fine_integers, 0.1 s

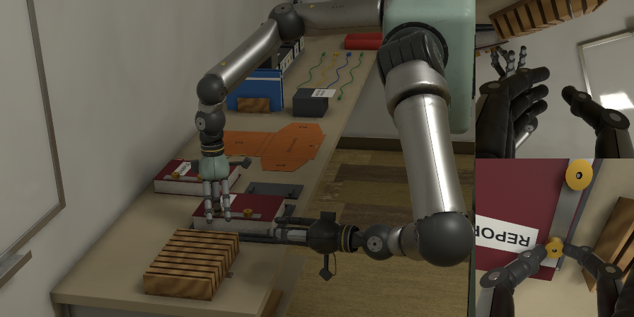R 573 -25 75, -2 6 -100, -34 94 6, 16, tips 0 -18 145, 23 101 131, 0 16 147, -23 99 132. L 357 200 138, 98 -18 -7, 19 91 37, 15, tips 0 18 144, 23 -15 146, 0 -15 146, -23 -15 146. Base. Camera -30 1720 956, 27 -89 -38, -96 -27 -6
57258,-2465,7457,5481,-30836,-956,1614,0,-1788,14462,2303,10062,13103,0,1596,14651,-2303,9894,13188,35664,20044,13804,4536,15769,1475,1497,0,1751,14444,2303,-1497,14595,0,-1517,14627,-2303,-1534,14635,0,0,0

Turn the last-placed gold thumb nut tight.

57281,-2562,7453,2245,-31290,-947,0,0,610,13245,2303,9388,13669,0,-2092,12502,-2303,9296,13686,35661,20034,13809,4540,15775,1477,1492,0,1762,14421,2303,-1577,14606,0,-1513,14621,-2303,-1553,14593,-14,26,3
